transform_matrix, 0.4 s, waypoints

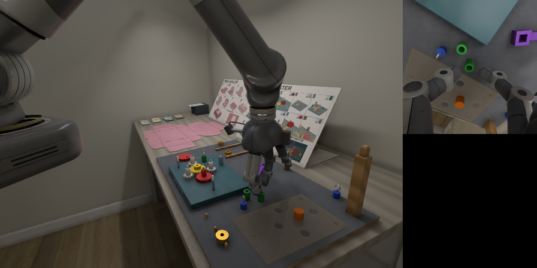R 410 -411 68, 0 0 -100, 99 -13 0, 27, tips 0 -26 176, 30 125 157, 0 24 178, -30 122 159. Base. Camera -63 -547 374, 79 52 -32, 53 -85 -8
matrix: 0.125 0.992 0.004 0.410 0.992 -0.125 0.003 -0.411 0.003 0.003 -1.000 0.068; gripper: 0.027; thumb: 0.000 -0.026 0.176; index: 0.030 0.125 0.157; middle: 0.000 0.024 0.178; ring: -0.030 0.122 0.159
base: 0.000 0.000 0.000

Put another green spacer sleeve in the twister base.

matrix: 0.126 0.992 -0.002 0.411 0.992 -0.126 -0.005 -0.412 -0.005 -0.002 -1.000 0.040; gripper: 0.019; thumb: 0.000 -0.022 0.176; index: 0.030 0.126 0.156; middle: 0.000 0.019 0.178; ring: -0.030 0.125 0.157
base: 0.000 0.000 -0.001
